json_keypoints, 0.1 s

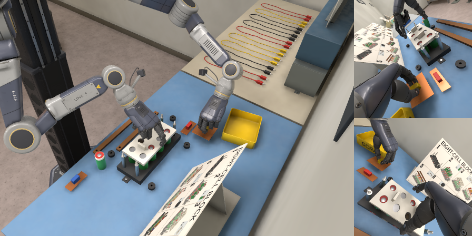R 429 -17 118, 0 0 -100, 100 3 0, 96, tips 15 -12 123, 24 106 124, 6 106 125, -10 40 66, -22 40 59. L 552 178 57, 0 -1 -100, 1 100 -1, 8, tips 16 -35 124, 24 -58 126, 6 -58 125, -10 -43 56, -22 -42 50. Base. Camera 829 -519 889, -34 59 -73, 83 55 5
{"right": {"points": [428.9, -17.0, 237.6, 370.7, -18.8, 117.7, 486.7, -15.0, 117.5], "thumb": [14.9, -11.9, 123.1], "index": [23.7, 105.7, 124.3], "middle": [6.4, 106.0, 125.3], "ring": [-9.7, 39.9, 65.7], "little": [-21.6, 39.6, 59.3]}, "left": {"points": [552.0, 178.7, 176.8, 552.1, 192.1, 56.7, 551.8, 163.6, 56.9], "thumb": [16.4, -34.6, 124.5], "index": [24.1, -58.2, 125.8], "middle": [5.5, -57.8, 125.4], "ring": [-10.0, -42.9, 55.7], "little": [-21.9, -42.0, 50.4]}, "base": [0.0, 0.0, 0.000]}

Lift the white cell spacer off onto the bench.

{"right": {"points": [430.6, -12.1, 230.2, 373.6, -11.0, 109.7, 489.6, -12.3, 110.6], "thumb": [14.9, -12.1, 123.4], "index": [23.6, 105.3, 124.0], "middle": [6.3, 106.2, 125.3], "ring": [-9.8, 40.1, 65.3], "little": [-21.2, 39.6, 58.7]}, "left": {"points": [552.8, 178.4, 163.4, 553.2, 188.1, 43.3, 553.1, 168.1, 43.4], "thumb": [18.5, -56.5, 115.6], "index": [21.9, -46.3, 121.7], "middle": [5.3, -48.7, 121.3], "ring": [-10.1, -43.1, 55.6], "little": [-21.2, -41.2, 51.0]}, "base": [-0.1, -0.1, 0.000]}
